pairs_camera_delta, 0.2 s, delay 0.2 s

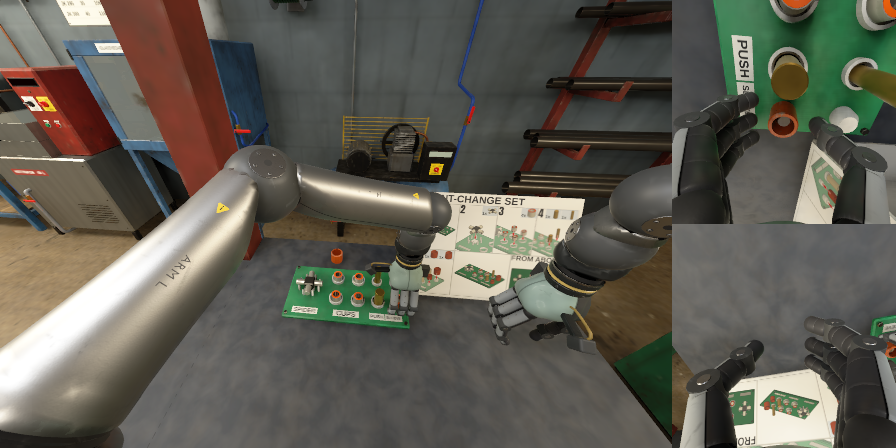R 356 206 435, 0 79 61, -97 -14 18, 42, tips 0 -30 145, 23 29 147, 0 29 146, -23 29 147. L 169 202 610, 1 79 61, 10 -60 79, 53, tips 0 35 145, 23 -34 146, 0 -35 146, -23 -34 146. Base. Head 6 37. Camera 560, 0 -79 -61

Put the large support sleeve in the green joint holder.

R: position x=+0 y=+0 z=+0 grip=+1 thumb thumb_x=+0 thumb_y=+0 thumb_z=+0 index index_x=+0 index_y=+0 index_z=+0 middle middle_x=+0 middle_y=+0 middle_z=+0 ring ring_x=+0 ring_y=+0 ring_z=+0 | L: position x=+0 y=-5 z=-4 grip=+2 thumb thumb_x=+0 thumb_y=+1 thumb_z=+0 index index_x=+0 index_y=-1 index_z=+0 middle middle_x=+0 middle_y=+0 middle_z=+0 ring ring_x=+0 ring_y=-1 ring_z=+0 | base forward=+0 left=+0 turn_left=+0.0
